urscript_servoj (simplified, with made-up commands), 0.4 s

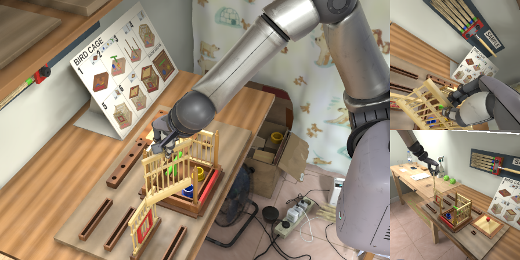R joints 155 1 24 113 113 49 -68, 487 -97 318, 0 0 -100, 72 -69 0, 3, tips 13 30 104, 20 46 106, 6 46 105, -8 28 55. Torso joints 824. Base. Camera 278 583 1019, 15 -73 -67, -98 -21 0
servoj([2.7037, 0.0261, 0.4216, 1.9678, 1.9775, 0.8559, -1.1785])
rq_move(247)
set_thumb([0.013, 0.030, 0.104])
set_index([0.020, 0.046, 0.106])
set_middle([0.006, 0.046, 0.105])
set_ring([-0.008, 0.028, 0.055])
set_torso([0.824])
set_base([0.000, 0.000, 0.0000])

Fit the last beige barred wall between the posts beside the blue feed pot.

servoj([2.6409, -0.0139, 0.3586, 1.8094, 2.1624, 1.0434, -1.0817])
rq_move(255)
set_thumb([0.016, 0.052, 0.096])
set_index([0.017, 0.033, 0.101])
set_middle([0.004, 0.036, 0.100])
set_base([0.000, 0.000, 0.0001])
